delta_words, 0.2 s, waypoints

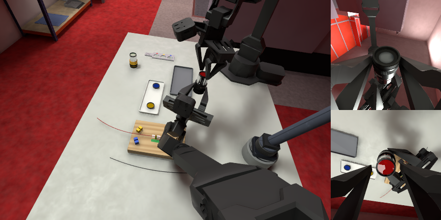R 141 324 427, -4 100 -6, 22 -5 -97, 44. L 140 382 420, 45 -29 84, -88 0 47, 37. Camera 552, 7 76 64, 100 -9 0

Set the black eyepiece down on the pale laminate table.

R right 0 tipaway 0 close 5 L right 0 tipaway 0 close 10
